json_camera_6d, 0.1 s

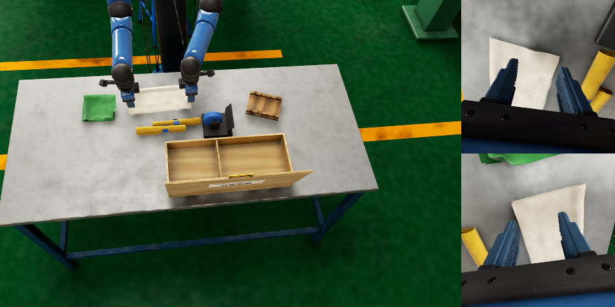R -422 -233 1653, -11 28 95, -16 -95 26, 54. L -176 -260 1692, -11 31 95, 16 94 -29, 54. Base. Camera 2312, 8 -48 -88
{"right": {"position": [-0.422, -0.233, 1.653], "rotation": [-0.982, 0.120, -0.147, -0.156, -0.953, 0.259], "gripper": 0.054}, "left": {"position": [-0.176, -0.260, 1.692], "rotation": [0.981, -0.121, 0.153, 0.161, 0.944, -0.289], "gripper": 0.054}, "base": [0.000, 0.000, 0.000]}

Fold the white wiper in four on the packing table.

{"right": {"position": [-0.422, -0.232, 1.653], "rotation": [-0.982, 0.120, -0.147, -0.156, -0.953, 0.258], "gripper": 0.054}, "left": {"position": [-0.175, -0.260, 1.692], "rotation": [0.981, -0.121, 0.153, 0.161, 0.944, -0.288], "gripper": 0.054}, "base": [0.000, 0.000, 0.000]}
